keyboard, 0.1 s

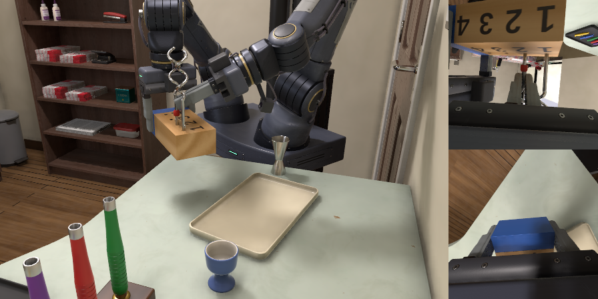R -116 268 793, 0 100 0, 90 0 44, 80. L -80 196 701, -90 42 -13, 14 1 -99, 5. Camera 1216, 0 39 92, 100 0 0

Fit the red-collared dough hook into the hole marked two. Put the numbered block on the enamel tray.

R> x10 L> z17
